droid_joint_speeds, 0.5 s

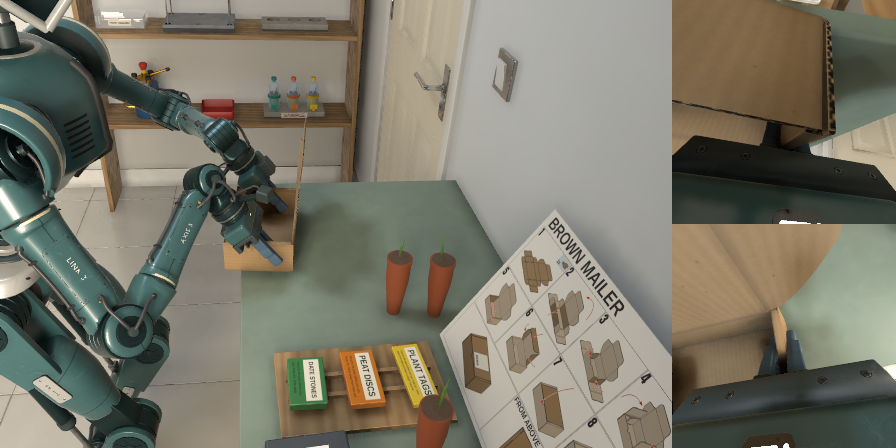R joints 28 18 -48 119 1 -102 56, 460 -92 886, 61 -8 -79, -13 -99 0, 9. L joints 42 37 -61 118 22 -82 58, 485 117 877, 61 -8 -79, 13 99 0, 9. Torso joints 397. Base. Camera 412 -1056 1609, 14 82 -55, 99 -14 5

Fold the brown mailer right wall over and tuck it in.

[-0.02, 0.01, -0.02, -0.01, -0.03, 0.03, 0.01, 0.93, 0.00, 0.00, 0.00, 0.00, 0.00, 0.00, 0.00, 1.00, -0.001, 0.000, 0.000, 0.000]
